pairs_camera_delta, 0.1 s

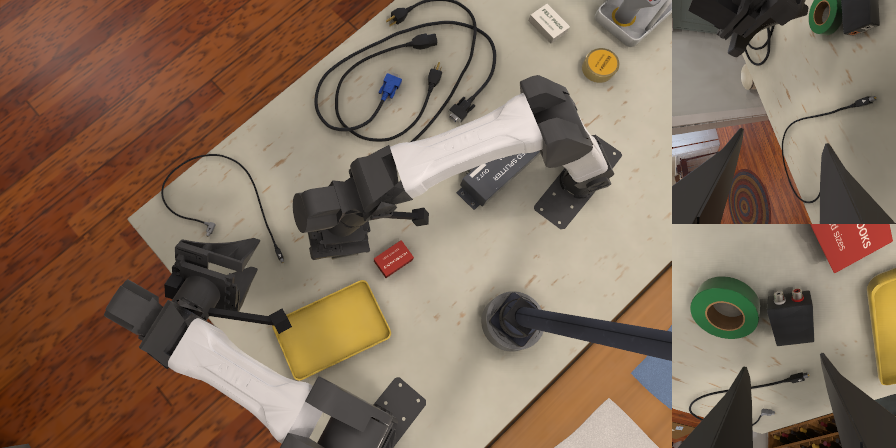R 18 13 1028, -33 28 90, 20 95 -22, 56. L -131 55 924, 26 -61 74, -15 73 66, 62. Camera 1070, -5 -27 -96

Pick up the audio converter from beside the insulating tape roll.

R: position x=-3 y=+5 z=+4 rotation rx=-0.9 ry=-0.1 rz=+0.6 grip=-1 | L: position x=+0 y=+0 z=+0
